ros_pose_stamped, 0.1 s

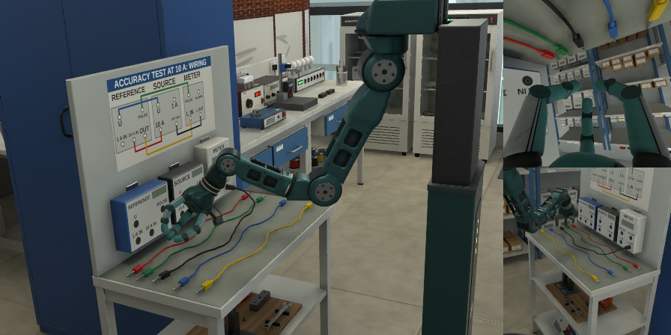R 549 303 916, 27 80 -53, -59 58 56, 28, tips 0 -22 152, 19 11 152, -19 11 152. Base. Camera -275 1485 1535, 42 -86 -30, -90 -43 -5
pose: {position: {x: 0.5492, y: 0.3031, z: 0.9156}, orientation: {x: -0.223, y: 0.847, z: 0.403, w: 0.266}}
gripper: {position: 0.0278}
thumb: {thumb_x: 0.0000, thumb_y: -0.0223, thumb_z: 0.1520}
index: {index_x: 0.0190, index_y: 0.0110, index_z: 0.1524}
middle: {middle_x: -0.0195, middle_y: 0.0112, middle_z: 0.1524}
base: {forward: 0.0000, left: 0.0000, turn_left: 0.000}

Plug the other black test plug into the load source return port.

pose: {position: {x: 0.5499, y: 0.3160, z: 0.8756}, orientation: {x: -0.320, y: 0.837, z: 0.364, w: 0.255}}
gripper: {position: 0.0280}
thumb: {thumb_x: 0.0000, thumb_y: -0.0220, thumb_z: 0.1522}
index: {index_x: 0.0193, index_y: 0.0105, index_z: 0.1518}
middle: {middle_x: -0.0198, middle_y: 0.0111, middle_z: 0.1525}
